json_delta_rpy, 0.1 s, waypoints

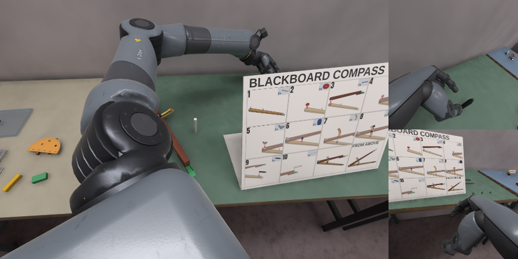R 454 -153 68, -24 44 -87, 87 49 1, 36, tips 17 10 124, 27 82 125, 6 44 75, -13 40 67. L 706 412 68, 29 -77 -57, -82 -51 26, 15, tips 17 -25 124, 25 -68 125, 6 -44 75, -13 -40 67. Base. Head 57 51. Camera 92 64 495, 34 52 -78, 84 -55 0

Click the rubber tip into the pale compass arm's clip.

{"right": {"position": {"x": 0.2, "y": -0.1, "z": -0.1}, "rotation": {"roll": -0.3, "pitch": 0.0, "yaw": 0.1}, "thumb": {"thumb_x": -0.1, "thumb_y": 0.0, "thumb_z": 0.0}, "index": {"index_x": 0.1, "index_y": -0.2, "index_z": 0.0}, "middle": {"middle_x": 0.0, "middle_y": 0.0, "middle_z": -0.4}, "ring": {"ring_x": 0.0, "ring_y": 0.5, "ring_z": 0.0}}, "left": {"position": {"x": 14.2, "y": -30.6, "z": -28.1}, "rotation": {"roll": 0.0, "pitch": 0.1, "yaw": 0.0}, "grip": 0.13, "thumb": {"thumb_x": 0.0, "thumb_y": -1.5, "thumb_z": -0.5}, "index": {"index_x": -0.1, "index_y": 3.1, "index_z": -0.5}, "middle": {"middle_x": 0.0, "middle_y": 0.4, "middle_z": -0.8}, "ring": {"ring_x": 0.0, "ring_y": -0.3, "ring_z": -1.0}}, "base": {"forward": -0.2, "left": 0.0, "turn_left": 0.0}, "head": {"pan": -0.4, "tilt": 0.0}}
